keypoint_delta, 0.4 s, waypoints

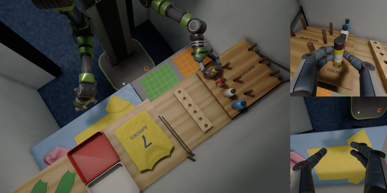R -351 1175 174, 0 100 0, 82 0 57, 60, tips 0 -39 145, 12 38 146, -12 38 146. L 352 962 321, 67 36 -65, -70 0 -72, 18, tips 0 17 145, 12 -18 146, -12 -17 147. Base. Camera 1376, 0 98 19, 100 0 0

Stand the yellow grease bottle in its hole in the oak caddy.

R500500500496500497503500502t500500500i500500500m500500500 L500500496509512517488510496t500487495i500510496m500514495
